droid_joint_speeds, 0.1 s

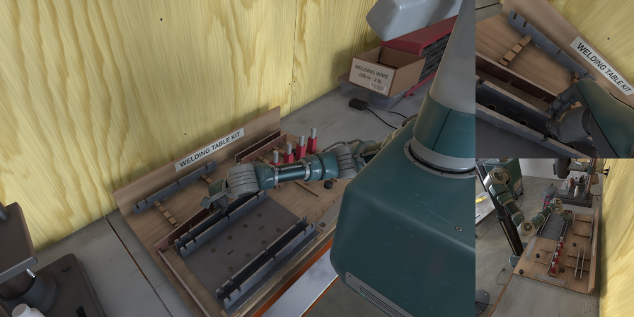R joints 40 26 -65 105 10 -88 71, 527 -17 65, 3 -2 -100, 99 -13 3, 0, tips 14 37 124, 23 52 125, 6 53 124, -10 43 56, -22 41 51. Torso joints 796. Base. Camera 22 350 749, 58 -53 -62, -70 -71 -6

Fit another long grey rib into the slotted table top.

[-0.03, 0.00, -0.01, -0.05, -0.03, 0.06, 0.01, 1.00, 0.000, 0.000, 0.000, 0.000, 0.000, 0.000, 0.000, 0.000, 0.000, 0.000, 0.000, 0.000, 0.000, 0.000, 0.000, 0.000, 0.000, 0.000, 0.00]
